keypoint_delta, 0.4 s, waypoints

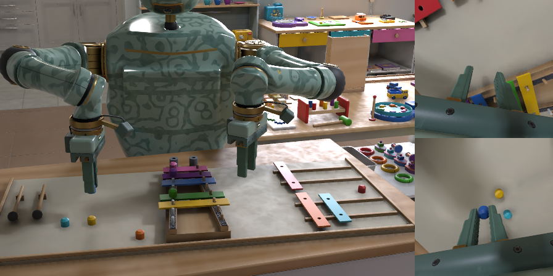R -245 511 1092, -1 100 0, -4 0 -100, 17. L 90 502 1162, 0 100 1, -47 1 -88, 36. Base. Camera 1456, 0 35 94, 100 0 0

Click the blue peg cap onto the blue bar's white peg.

R590489552503499482504499515 L601516477481500517521500481 B500500500
